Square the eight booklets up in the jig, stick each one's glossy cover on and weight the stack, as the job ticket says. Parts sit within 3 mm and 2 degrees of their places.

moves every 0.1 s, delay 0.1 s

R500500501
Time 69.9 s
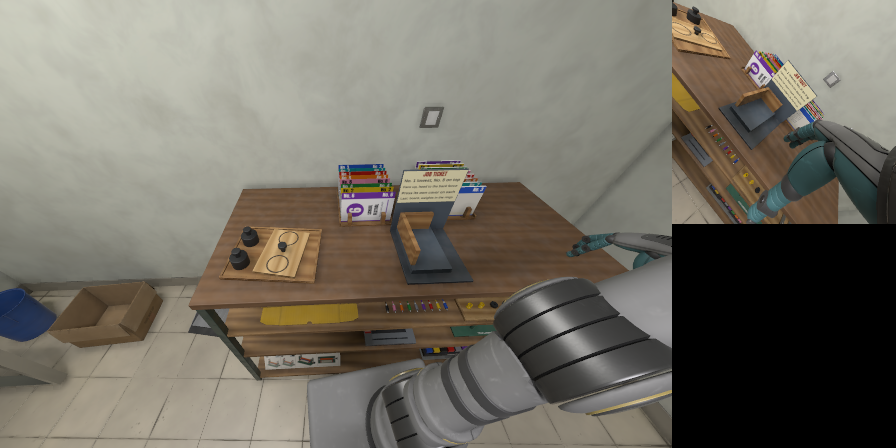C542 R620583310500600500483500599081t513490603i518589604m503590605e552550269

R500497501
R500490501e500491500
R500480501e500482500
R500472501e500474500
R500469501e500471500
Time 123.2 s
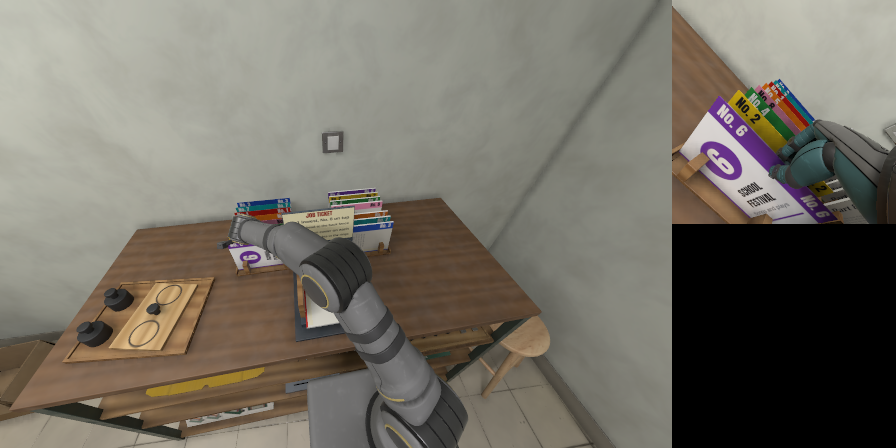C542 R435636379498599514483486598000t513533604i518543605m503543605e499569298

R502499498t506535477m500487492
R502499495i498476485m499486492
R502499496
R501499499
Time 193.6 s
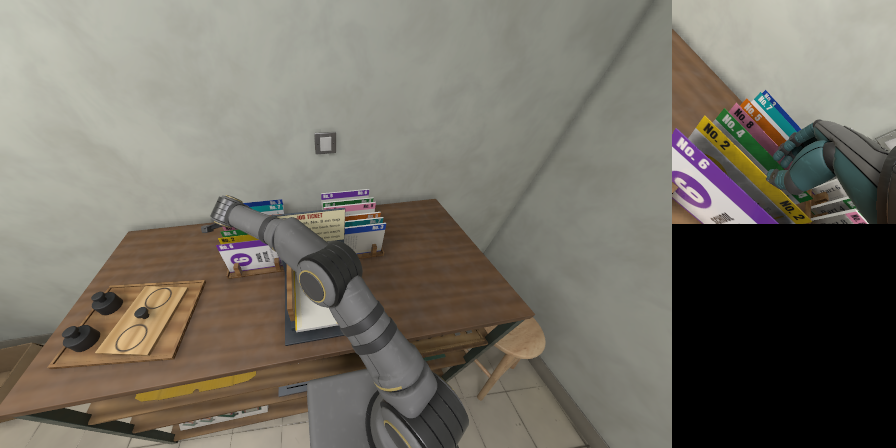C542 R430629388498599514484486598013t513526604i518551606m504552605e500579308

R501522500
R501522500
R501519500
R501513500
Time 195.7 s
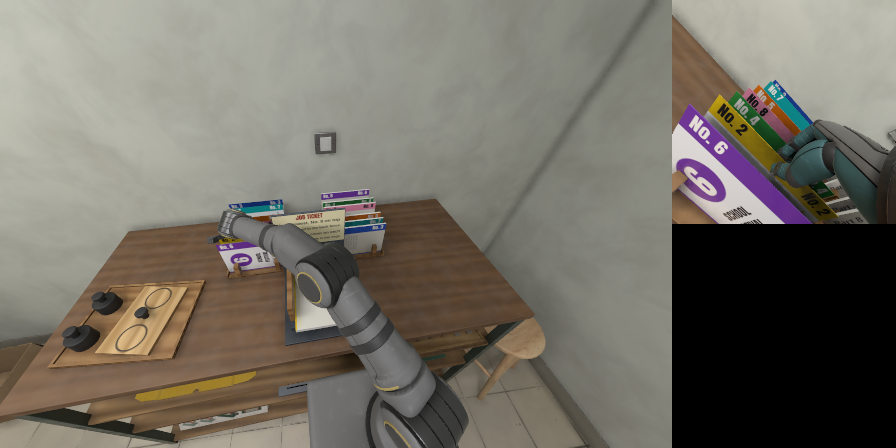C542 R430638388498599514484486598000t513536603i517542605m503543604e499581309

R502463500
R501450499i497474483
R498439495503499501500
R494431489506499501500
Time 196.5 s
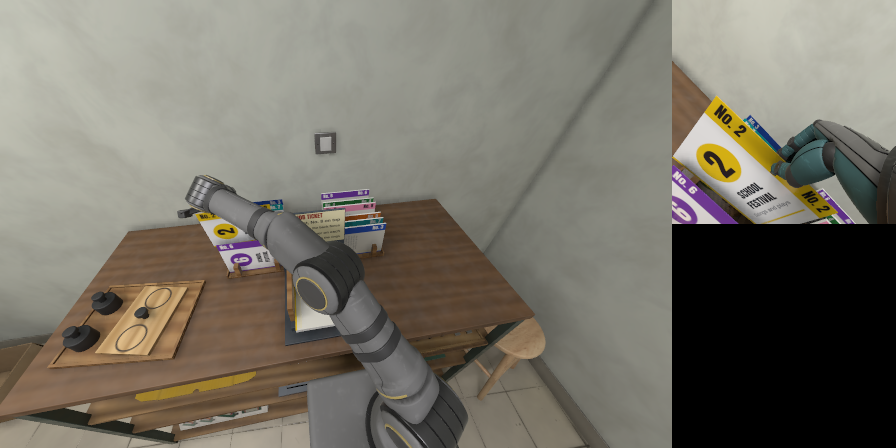C542 R426604382496597524483475595000t513536603i518542605m505543604e500574302

R490471465504505501500
R494487465499508500500
R501501466493511499500
R510510467488514499500
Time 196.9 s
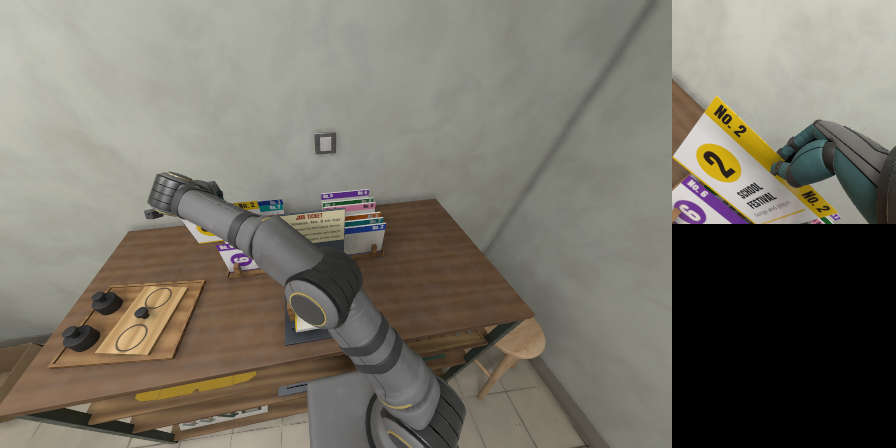C542 R423595371496596528489471595000t513536603i518542605m505543604e498570296

R522515470483517499500
R534517474479519500500
R545515480477521501500
R553514484475521503500t506534478i497474483
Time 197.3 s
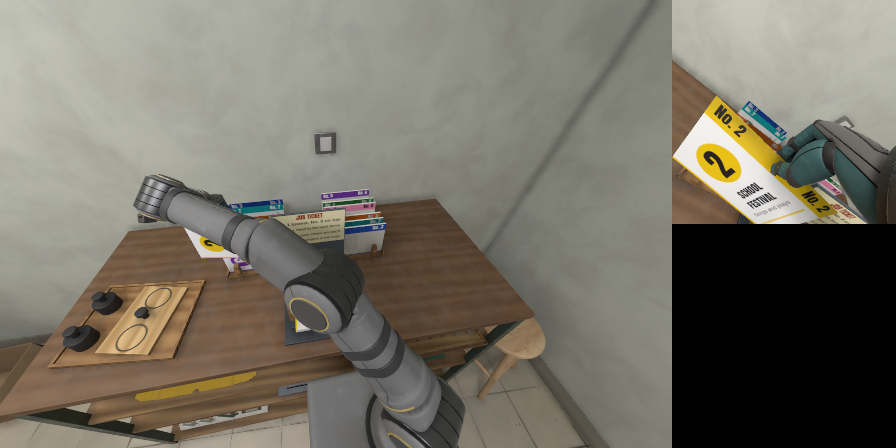C542 R429600361500599511506489599000t513536603i518542605m505543604e499569294

R558512488475522504500
R561512490475522506500
R563512492475522507500
R564513493476522509500
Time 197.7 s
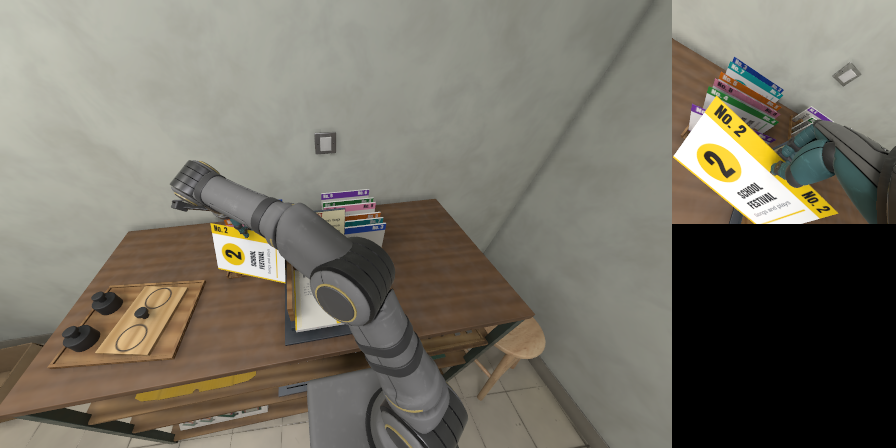C542 R447604356494599485529516594000t513536603i518542605m505543604e508563294

R564514494476522510500
R564516494477522512500
R563517495478522513500
R563518495479522514500
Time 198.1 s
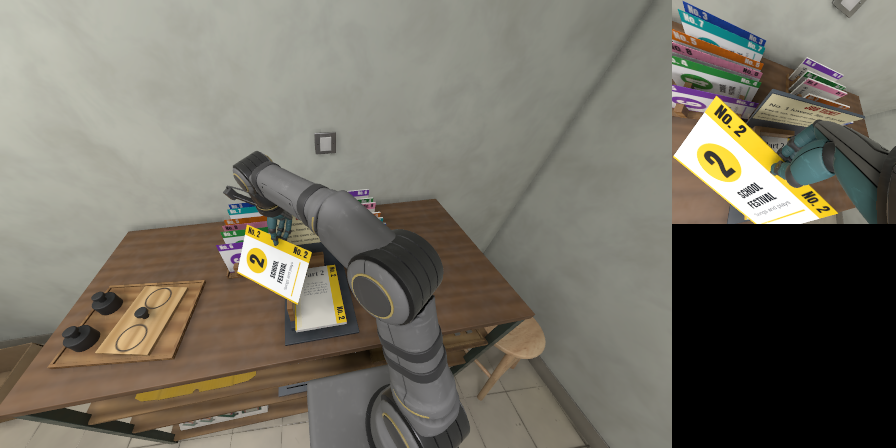C542 R466609353477590464547543577000t513536603i518542605m505543604e519557291

R563518496480522515500
R563519496480522517500
R561521497482522518500
R560523496483522519500
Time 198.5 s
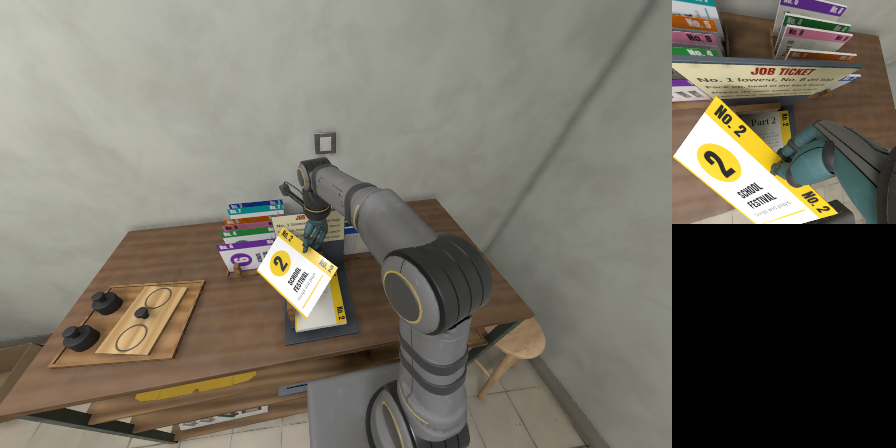C542 R485614351452575454553566553000t513536603i518542605m505543604e528554287

R556526496485522520500
R553530495486522521500
R547537494487522521500
R542544493488522522500
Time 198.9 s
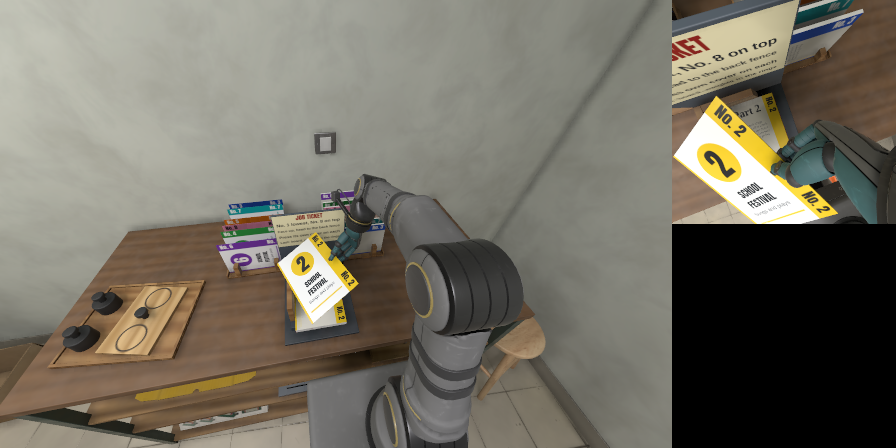C542 R499619348427553457546585528000t513536603i518542605m505543604e531550283

R534553492490522522500
R526559491491522523500e520510526
R517562491493521521500
R509561491495519519500
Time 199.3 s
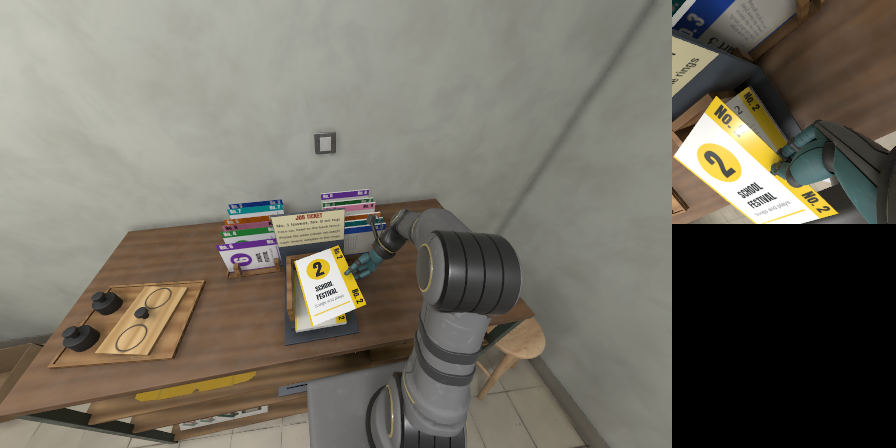C542 R509635346408528472527596508000t513536603i518542605m505543604e536552289

R503552493497515515500
R500541494498511510500t507534477i497473482
R499525497499507506500
R500513498
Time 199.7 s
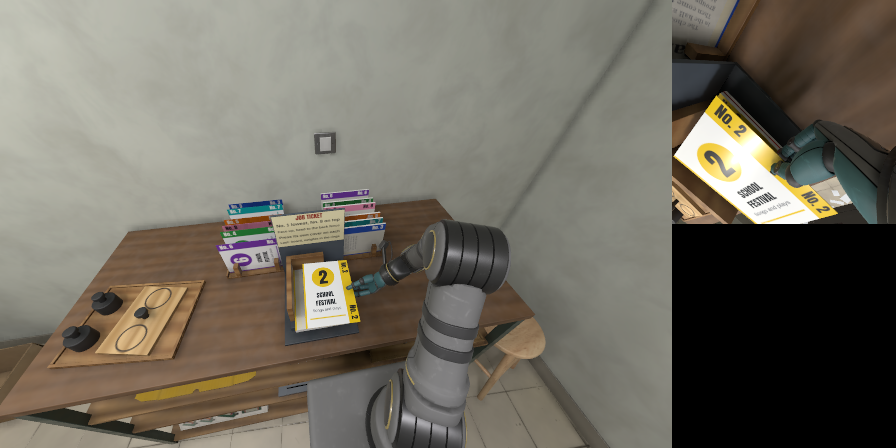C542 R510651344402512487512599501000t513536603i518542605m505543604e542557299

hold
R500501500
hold
hold
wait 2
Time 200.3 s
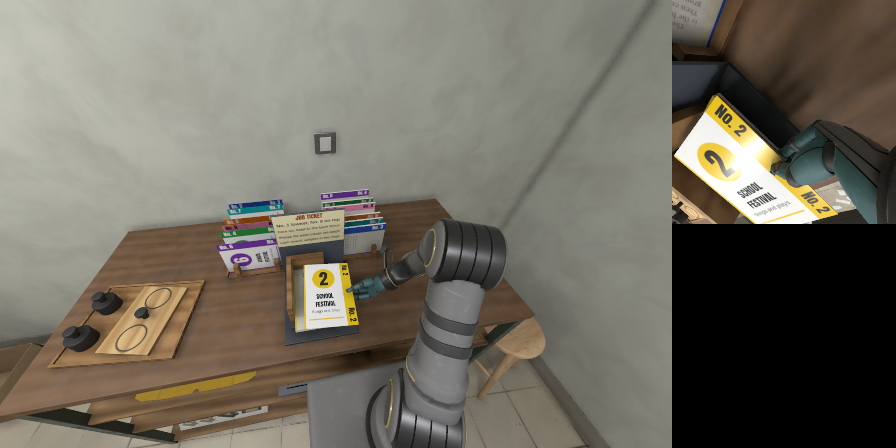C542 R510653344401510489510599501000t514536603i518542605m505543604e543559301

R499500501
hold
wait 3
R498502504500500497500
R496505509501500495500
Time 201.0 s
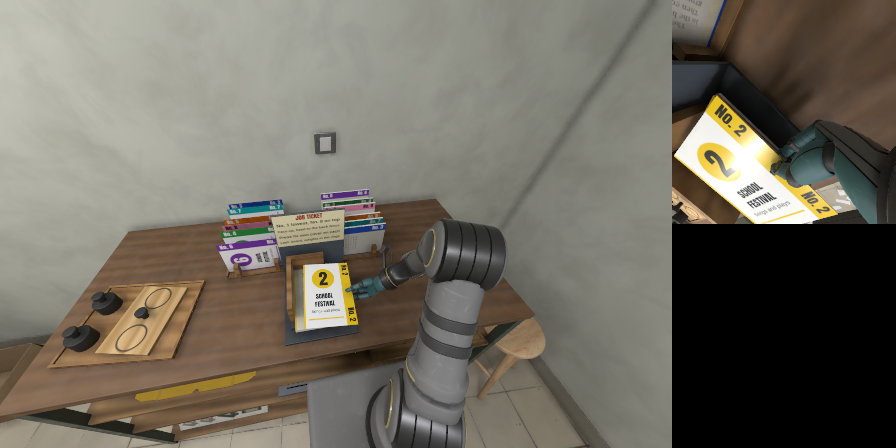C542 R509653344401510489510599501000t514536603i518542605m505543604e543559301

R493508513501500492500
R492511515501500491500
R493513512501500491500
R495513508501500492500
